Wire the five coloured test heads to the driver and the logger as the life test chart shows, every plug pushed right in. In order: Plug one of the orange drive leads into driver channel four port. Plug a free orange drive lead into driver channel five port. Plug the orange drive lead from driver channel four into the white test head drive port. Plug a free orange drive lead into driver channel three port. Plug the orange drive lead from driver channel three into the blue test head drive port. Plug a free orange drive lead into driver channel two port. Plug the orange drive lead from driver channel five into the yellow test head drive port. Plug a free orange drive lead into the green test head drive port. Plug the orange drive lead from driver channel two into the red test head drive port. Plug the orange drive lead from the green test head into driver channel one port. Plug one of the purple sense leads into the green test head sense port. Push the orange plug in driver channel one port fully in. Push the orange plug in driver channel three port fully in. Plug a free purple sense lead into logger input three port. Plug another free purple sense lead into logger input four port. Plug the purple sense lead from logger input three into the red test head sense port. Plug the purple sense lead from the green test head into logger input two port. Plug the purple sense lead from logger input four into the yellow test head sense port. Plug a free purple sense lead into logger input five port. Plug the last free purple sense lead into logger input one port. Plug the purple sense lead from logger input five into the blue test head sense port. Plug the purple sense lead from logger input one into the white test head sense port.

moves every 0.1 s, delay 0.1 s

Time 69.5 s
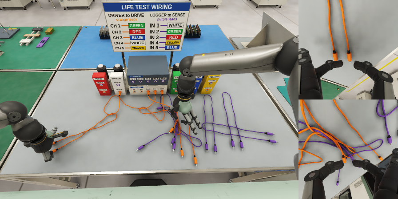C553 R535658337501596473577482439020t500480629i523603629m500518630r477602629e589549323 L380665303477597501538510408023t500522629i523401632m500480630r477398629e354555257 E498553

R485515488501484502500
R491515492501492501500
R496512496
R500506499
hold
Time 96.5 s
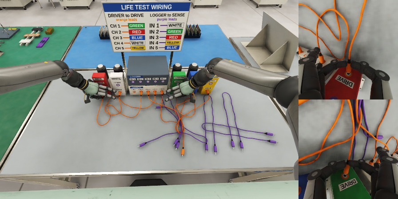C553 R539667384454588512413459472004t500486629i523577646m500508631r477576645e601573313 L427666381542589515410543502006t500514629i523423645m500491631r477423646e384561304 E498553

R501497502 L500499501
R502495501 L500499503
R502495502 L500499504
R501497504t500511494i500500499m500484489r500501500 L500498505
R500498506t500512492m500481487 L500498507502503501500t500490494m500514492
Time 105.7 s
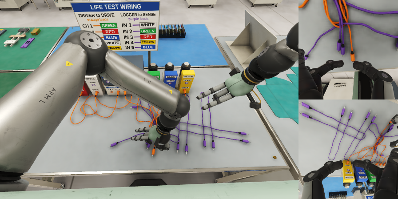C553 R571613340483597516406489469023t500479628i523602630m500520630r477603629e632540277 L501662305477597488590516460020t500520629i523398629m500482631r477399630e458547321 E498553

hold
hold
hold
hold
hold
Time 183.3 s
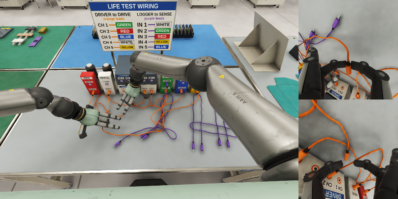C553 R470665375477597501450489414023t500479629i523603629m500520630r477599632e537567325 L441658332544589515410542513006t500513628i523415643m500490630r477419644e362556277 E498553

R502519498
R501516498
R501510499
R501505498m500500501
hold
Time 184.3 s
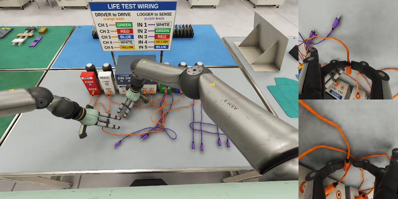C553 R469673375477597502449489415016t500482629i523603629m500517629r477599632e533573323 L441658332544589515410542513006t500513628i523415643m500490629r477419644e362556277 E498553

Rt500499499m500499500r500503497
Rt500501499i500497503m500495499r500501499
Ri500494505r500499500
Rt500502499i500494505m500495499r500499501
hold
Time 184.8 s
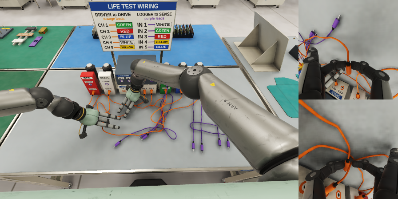C553 R469673375477597502449489415014t500483628i523599632m500515629r477596634e532573323 L441658332544589515410542513006t500513628i523415643m500490629r477419644e362556277 E498553

Rt500503499i500495504m500495499r500500499
Ri500494504r500499501
Rt500504498i500494504m500494498r500498502
Rt500504498i500495503m500493498r500494504
Rt500505498i500494503m500492498r500496503
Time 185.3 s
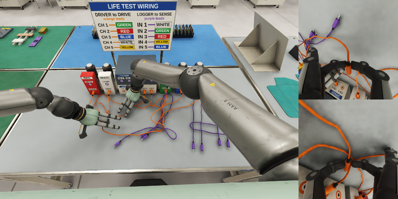C553 R469673375477597502449489415012t500484628i523591638m500514628r477595636e532573323 L441658332544589515410542513006t500513628i523415643m500490630r477419644e362556277 E498553

Rt500505497i500494504r500496503
Rt500506497i500493504m500491497r500495503
Rt500507496i500493504m500490496r500497502
Ri500493504r500498501
Ri500493504r500497502
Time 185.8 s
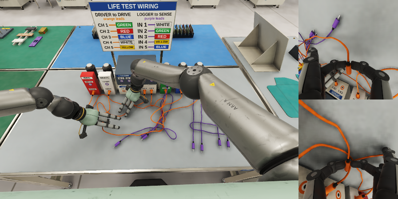C553 R469673375476597501449489415009t500485628i523587640m500512628r477588640e532573323 L441658332544589515410542513006t500513628i523415643m500490630r477419644e362556277 E498553

Rm500490496
R503498500r500496502
R503495499t500507497r500498501
R505493497i500494503
R507491494m500489495r500498501
R509489492t500508496i500497501e519490506
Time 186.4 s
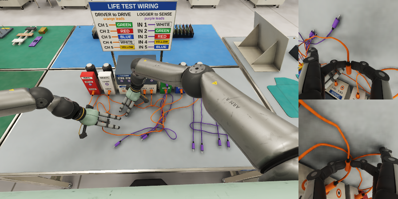C553 R470672375477597501449489415008t500486628i523582643m500512629r477584643e535571324 L441658332544589515410542513006t500513628i523415643m500490629r477419644e362556277 E498553

R511488490i500497501
R512487489m500489494r500498501
R510484489t500508496
R508483492t500507497m500491496
R507484494t500505498m500494498r500499500
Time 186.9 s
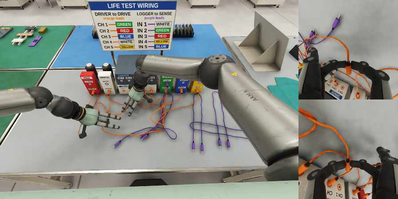C553 R475665370477597502449490415006t500486629i523578645m500511629r477581644e547566327 L441657332544589515410542513006t500513628i523415643m500490629r477419644e361556276 E498553

R504487496t500504498m500495498
R503492498i500501500
R502495498i500502499r500499500
Rr500500499
R501499499
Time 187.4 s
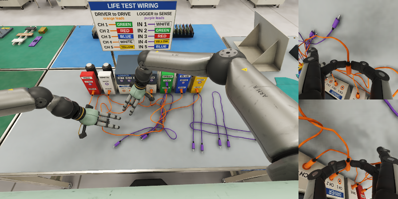C553 R477659369477597502449489415007t500487629i523579645m500511630r477579644e551563328 L441657332544589515410542513006t500513628i523415643m500490629r477419644e361556276 E498553

hold
R501499499500501500500t500505497i500502499m500493497r500502500
R502498500500504500500t500507496m500490495r500502500
R503498502501509499500t500508495i500500501m500488493r500500501
R503499504501517498500i500498501r500498501
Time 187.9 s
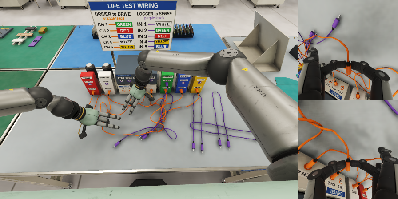C553 R477659369477597503445490417006t500487629i523581643m500511630r477581644e552563328 L441657332544589515410542513006t500513628i523415643m500490629r477419644e361556276 E498553

R503499506501524498500
R503501507501529497500t500509495m500487493r500498501
R502503507501533496500t500511494m500484491
R500504507501534496500t500512492m500482488
R500504508501533497500t500514491m500480486r500499500
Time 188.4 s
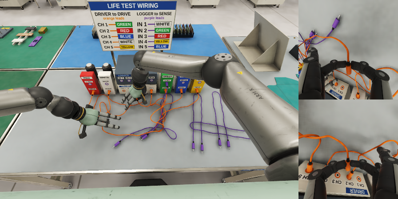C553 R478660374487598514410495456006t500487629i523578645m500511630r477579645e548566327 L441657332544589515410542513006t500513628i523415643m500490629r477419644e361556276 E498553

R500507510500524498500t500515490i500499500m500478484
R501509514500515498500t500517488m500476482
R501508513500507499500t500515490m500477484
R501505509t500512492i500499501m500481487r500499500
R501501504
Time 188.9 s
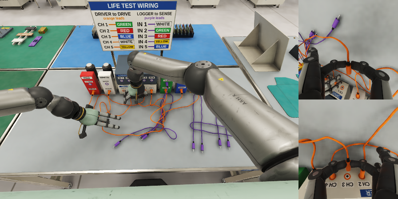C553 R478665380496599516401498487006t500488629i523577645m500511630r477577645e536570324 L441657332544589515410542513006t500513628i523415643m500490629r477419644e362556276 E498553

Rt500511493m500483489
R501499499t500508495i500499501m500488493r500499501
hold
Rr500501500
Ri500501499
hold
R502499501499501500500
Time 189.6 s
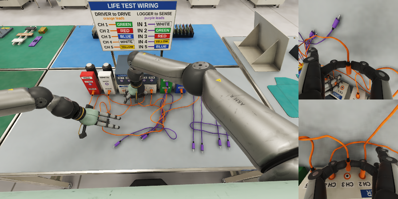C553 R478665381496599517401498487006t500487629i523576646m500511630r477577646e534570324 L441657332544589515410542513006t500513628i523415643m500490629r477419644e362556276 E498553

R502499504498503500500
R501499506498503500500
R500499506499502500500
R501499505
R502499504
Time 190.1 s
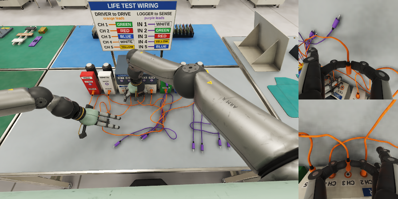C553 R478665384496599514400498491006t500487629i523577645m500511630r477577645e526570321 L441657332544589515410542513006t500513628i523415643m500490629r477419644e362556276 E498553

R502499503
R501498503
R502498502
R502497503501498500500m500486492
R502497505501494499500t500510494m500484490
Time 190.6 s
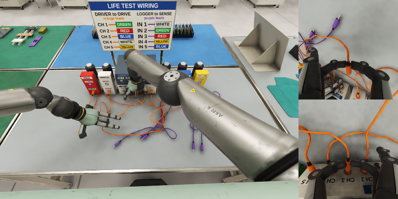C553 R478665388496599514400498491006t500487629i523577645m500511630r477577645e515572316 L441657332544589515410542513006t500513628i523415643m500490629r477419644e362556277 E498553

R502497506501492498500t500512492m500482487
R502497507501494499500t500514491m500480486e502496502
R502498506t500515490m500478484e505496503
R502497505500498500500t500517488m500476482e502497502
R502497506e500498501
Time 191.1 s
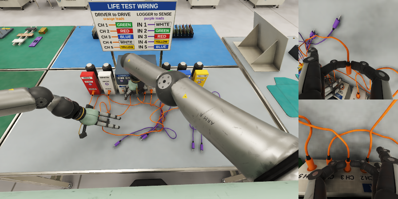C553 R477665390497599514402499482006t500487629i523577645m500511630r477577645e514571316 L441657333544589515410542513006t500513628i523415643m500490629r477419644e361556278 E498553

hold
hold
R503498503500499500500
R503498500
R503498498 Lt500487493m500524480
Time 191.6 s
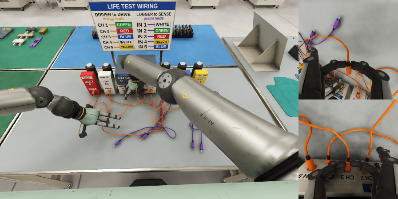C553 R477665391497599515402500481006t500487629i523577645m500511630r477577645e515570318 L440657333544589515410542513006t500513628i523415643m500490629r477419644e361556279 E498553

R502498497
R502498496
hold
hold
R501498498t500513491m500481487
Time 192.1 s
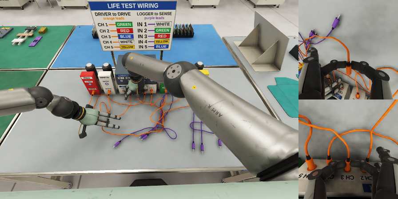C553 R478665389497599515402500481006t500487629i523577645m500510630r477577645e520566319 L441657332544589515410542513005t500514628i523415643m500491628r477419644e361556277 E498553

Rt500505497m500493496
R501497498t500499500m500500501 Lm500523483
Rm500501500
R502496498t500499500
R502494497m500501499
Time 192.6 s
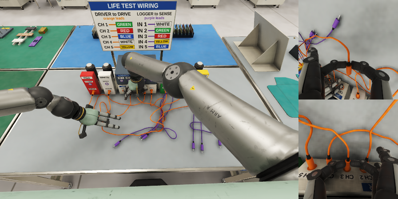C553 R478665389497599515402500481008t500485630i523577645m500511631r477577645e519567319 L441657332544589515410542513005t500514628i523415643m500491628r477419644e361556277 E498553

R503491495t500497499m500503499
R503488494t500497499m500503500
R503485493t500498499i500507497m500503500r500507497
R505483490i500516491m500502501r500515492
R507481484501501502500t500497500i500517491m500505501r500516491e534485514
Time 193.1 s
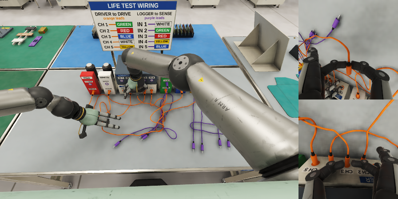C553 R478660388497599514402500481014t500482629i523579645m500514630r477578645e524561322 L441657332544589515410542513005t500514628i523415643m500491628r477419644e362556276 E498553

R509478478502501503500t500496500i500515490r500513491e547488514
R511478476504501505500t500497500i500511492m500504500r500511491e552492512
R513484475507503508500i500507494r500509493e559500508
R515489473509504510500i500505496r500507495e564511502
R515491473509505511500e560518497
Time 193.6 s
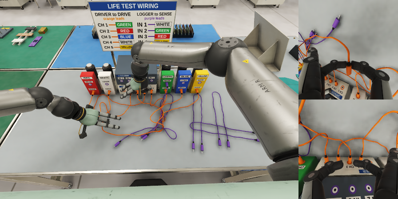C553 R482650378490597522402493483022t500480629i523601631m500519631r477599632e551555329 L441657332544589515410542513005t500514628i523415643m500491628r477419644e362556277 E498553

R520492472512506513500i500503497r500501499e565525489 Le500499503
R528495467515508516500i500502498e574528480 Lt500486491m500522484
R535495466516510517500 L503498503
R537497466516511516500i500502498r500502498 L506499508
R533498470513509513500 L510498519
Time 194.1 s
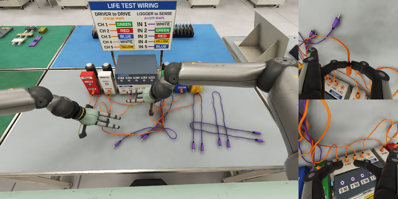C553 R495645362471583548405470493023t500479629i523601631m500520631r477601631e590567321 L441657333544589515410542513005t500514628i523415643m500491628r477419644e362555277 E498553

R526500478507505507500 L516499532500499500500
R517500487503502503500 L523501543
R511501492 L528505550501498500500e534504543
R506501495 L529510551e540507544
L526515552501498500500e542512539
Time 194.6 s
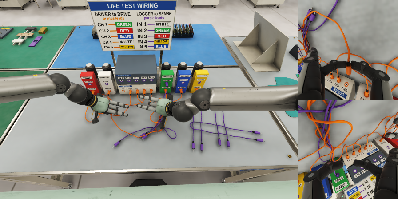C553 R507645353466572561409459497023t500479629i523601631m500520631r477601631e609572308 L451658352544589516410542511005t500514628i523415643m500491628r477419644e373556294 E498553

R501499498 L518516548e539514531
L507513540e533512524
L500507531
L498503518
L499500509
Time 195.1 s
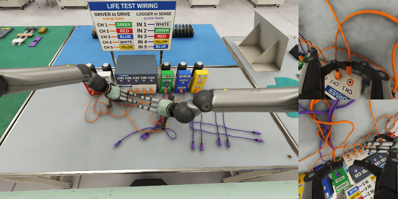C553 R508645352466572561409459497023t500479629i523601631m500520631r477601631e610572307 L458666376544588516410543510005t500514628i523415643m500491628r477419644e391562309 E498553

L500499503t500485491i500496498m500522485
hold
hold
hold
hold
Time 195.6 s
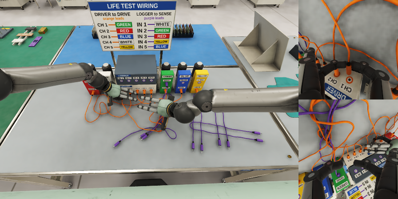C553 R508645352466572561409459497023t500479629i523601631m500520631r477601631e610572307 L458666379544588517410543510005t500514628i523412640m500491628r477419644e393563310 E498553

R499499499 L499499499i500501500
hold
L499499499i500502501
Li500505503m500522486
hold
hold
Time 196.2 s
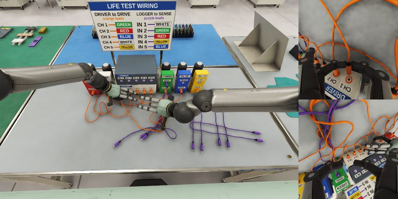C553 R508645352466572561409459497023t500479629i523601631m500520631r477601631e609572307 L458666379544588517410543510005t500514628i523414641m500491628r477419644e393563310 E498553

L501499502501498500500
L501500505501497500500
L501500507500497500500
L501500508
L501499508500499500500
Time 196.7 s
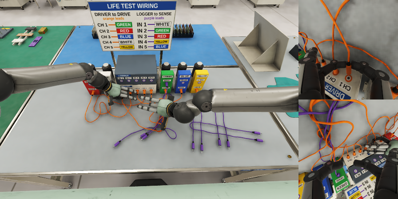C553 R508645352466572561409459497023t500479629i523601631m500520631r477601631e609572308 L458666381543588519410543507006t500514628i523418644m500491629r477419644e394563311 E498553

L501499506
L500499505
L499499504
L499498504
L500498503
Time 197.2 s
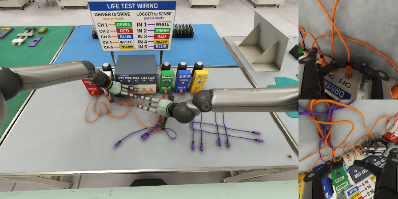C553 R508645352466572561409459497023t500479629i523601631m500520631r477601631e609572307 L458667385543588519410543506006t500514628i523418644m500491629r477419644e397564312 E498553

L500498505501500501500
L499498506501501501500
L499498508502502501500
L499497508502502500500
L499497508
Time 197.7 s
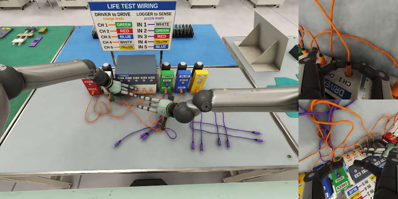C553 R508645352466572561409459497023t500479629i523601631m500520631r477601631e609572308 L458667387542589519409541508006t500514628i523418644m500490629r477419644e399564314 E498553

L499497508
hold
hold
L499497503
L500497500
